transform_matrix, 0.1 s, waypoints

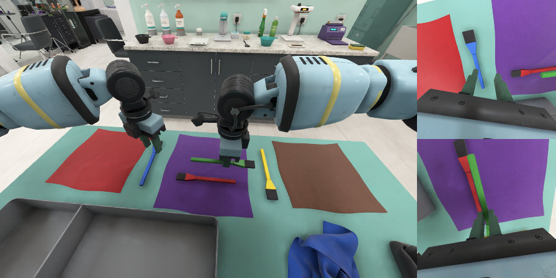R 472 -53 900, 1 1 -100, 99 -10 1, 11. L 521 175 912, 0 0 -100, -48 -88 0, 37. Base. Head 0 46. Camera 211 0 1261, 70 0 -72, 0 -100 0
right matrix: 0.103 0.995 0.008 0.472 0.995 -0.103 0.006 -0.053 0.006 0.007 -1.000 0.900; gripper: 0.011
left matrix: 0.880 -0.475 0.005 0.521 -0.475 -0.880 -0.004 0.175 0.006 0.001 -1.000 0.912; gripper: 0.037
base: 0.000 0.000 0.000
head: -0.001 0.801

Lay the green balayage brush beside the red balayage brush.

right matrix: 0.103 0.995 0.009 0.477 0.995 -0.103 0.006 -0.023 0.007 0.008 -1.000 0.885; gripper: 0.008
left matrix: 0.976 -0.216 0.005 0.533 -0.216 -0.976 -0.004 0.195 0.005 0.002 -1.000 0.900
head: -0.006 0.800
